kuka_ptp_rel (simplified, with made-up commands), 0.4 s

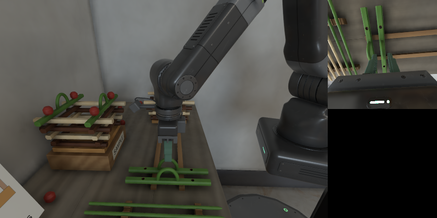R joints -38 43 97 0 40 22, 454 230 88, 0 0 -100, 29 -96 0, 27. Torso joints 428. Base. Camera 331 597 397, 31 -86 -40, -94 -34 -1

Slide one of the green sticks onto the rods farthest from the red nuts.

PTP_REL {A1 0.16, A2 5.15, A3 0.23, A4 -0.02, A5 -5.39, A6 -0.14}
